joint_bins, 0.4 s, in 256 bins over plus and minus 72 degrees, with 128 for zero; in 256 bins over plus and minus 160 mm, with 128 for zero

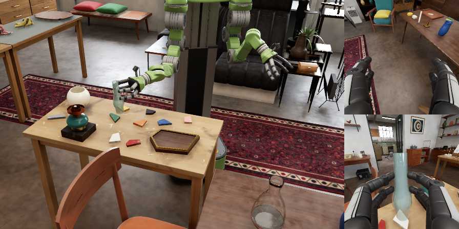R joints 25 -19 68 62 115 46 -52, 602 -577 1027, 55 -83 -11, -84 -55 0, 24, tips 18 -21 145, 18 19 145, -18 23 145, -18 -25 146. L joints -4 -36 78 96 115 108 -100, 551 291 1051, 68 46 -58, 55 -83 -1, 126, tips 18 74 147, 18 -74 147, -18 -74 147, -18 74 147. Torso joints 648. Base. Camera 1970 -613 1713, -84 18 -51, 20 98 2

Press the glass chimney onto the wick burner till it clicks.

142 151 124 110 130 132 124 18 128 128 128 128 128 128 128 128 128 128 128 128 128 128 128 128 128 128 128 255 128 128 128 128 128 128 128 128 128 128 128 128 128 128 128 128
